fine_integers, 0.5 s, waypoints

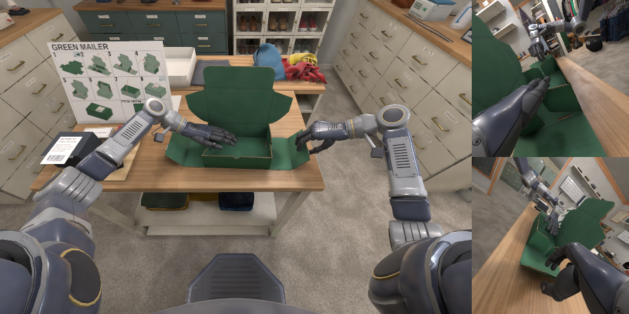R 488 -243 58, 8 33 -94, 22 91 34, 30, tips 15 24 124, 24 69 125, 6 69 125, -10 40 66, -21 39 59. L 513 95 6, -17 -29 -94, -6 96 -28, 29, tips 55 -104 74, 27 -143 97, 4 -153 102, -18 -145 97, -39 -122 86. Base. Head 0 54. Camera 103 -2 542, 59 0 -81, 0 -100 0
48823,-24322,5803,3636,30310,5326,2950,1529,2427,12418,2376,6863,12532,583,6893,12509,-1029,4013,6556,-2126,3944,5922,51271,9470,608,570,-29345,4273,2928,5491,-10385,7395,2656,-14287,9689,423,-15339,10214,-1784,-14495,9726,-3942,-12238,8590,0,0,0,9,9440

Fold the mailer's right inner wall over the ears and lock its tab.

48936,-24283,5752,3641,30324,5318,1419,1538,3141,12423,2378,5922,12538,582,5934,12513,-1034,4036,6581,-2164,3912,5928,50784,9686,-1169,440,-29126,4104,3185,5743,-10186,7711,2647,-14372,9708,435,-15328,10246,-1805,-14428,9779,-4035,-12352,8447,-2,-1,-1,-12,9427
